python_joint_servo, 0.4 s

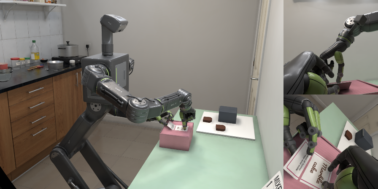R joints 70 28 -79 93 87 -57 -33, 469 5 94, 9 1 -100, 1 100 1, 13, tips 14 26 125, 15 65 125, 6 43 74, -10 40 66, -22 39 59. L joints -26 2 -23 119 -9 9 28, 384 11 104, 74 -58 -35, -54 -18 -82, 9, tips 16 -29 124, 15 -63 126, 6 -43 74, -10 -40 66, -22 -39 59. Torso joints 417. Base. Camera 653 -1412 662, -28 92 -27, 95 30 2
right.servo_j([1.227, 0.495, -1.373, 1.624, 1.525, -0.996, -0.572])
right.gripper.move(0.013)
right.move_thumb(0.014, 0.026, 0.125)
right.move_index(0.015, 0.065, 0.125)
right.move_middle(0.006, 0.043, 0.074)
right.move_ring(-0.010, 0.040, 0.066)
right.move_little(-0.022, 0.039, 0.059)
left.servo_j([-0.457, 0.037, -0.394, 2.070, -0.155, 0.155, 0.488])
left.gripper.move(0.009)
left.move_thumb(0.016, -0.029, 0.124)
left.move_index(0.015, -0.063, 0.126)
left.move_middle(0.006, -0.043, 0.074)
left.move_ring(-0.010, -0.040, 0.066)
left.move_little(-0.022, -0.039, 0.059)
torso.move(0.417)
base.move(0.000, 0.000, 0.000)

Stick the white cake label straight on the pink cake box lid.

right.servo_j([1.223, 0.496, -1.374, 1.621, 1.524, -0.994, -0.576])
right.gripper.move(0.014)
right.move_thumb(0.015, 0.026, 0.125)
right.move_little(-0.021, 0.039, 0.059)
left.servo_j([-0.471, 0.082, -0.372, 2.124, -0.134, 0.132, 0.509])
left.gripper.move(0.010)
left.move_thumb(0.015, -0.027, 0.125)
left.move_index(0.015, -0.063, 0.125)
left.move_little(-0.021, -0.039, 0.059)
